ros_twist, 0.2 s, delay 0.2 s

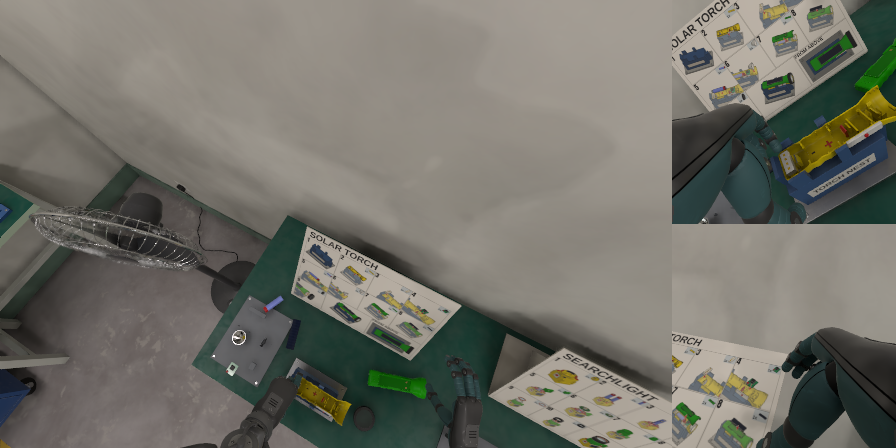R 164 -240 1026, 72 26 -64, 69 -31 65, 80, tips 15 -1 124, 21 94 125, 4 95 125, -12 95 122. L 74 113 905, -2 -2 -100, -92 39 1, 42, tips 15 -8 118, 15 -87 120, 6 -43 74, -10 -40 66. Base. Head 6 69. Camera 216 6 1790, 36 4 -93, 10 -99 0

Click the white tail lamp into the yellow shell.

right_twist: {linear: {x: 0.000, y: 0.000, z: 0.000}, angular: {x: 0.00, y: 0.00, z: 0.00}}
right_gripper: {position: 0.080}
right_thumb: {thumb_x: 0.000, thumb_y: 0.000, thumb_z: 0.000}
right_index: {index_x: 0.000, index_y: 0.000, index_z: 0.000}
right_middle: {middle_x: 0.000, middle_y: 0.000, middle_z: 0.000}
right_ring: {ring_x: 0.000, ring_y: 0.000, ring_z: 0.000}
left_twist: {linear: {x: -0.010, y: 0.002, z: -0.001}, angular: {x: 0.00, y: 0.00, z: 0.00}}
left_gripper: {position: 0.043}
left_thumb: {thumb_x: 0.000, thumb_y: 0.000, thumb_z: 0.000}
left_index: {index_x: 0.000, index_y: 0.000, index_z: 0.000}
left_middle: {middle_x: 0.000, middle_y: 0.000, middle_z: 0.000}
left_ring: {ring_x: 0.000, ring_y: 0.000, ring_z: 0.000}
cmd_vel: {linear: {x: 0.000, y: 0.000}, angular: {z: 0.00}}
head: {pan: 0.00, tilt: 0.00}
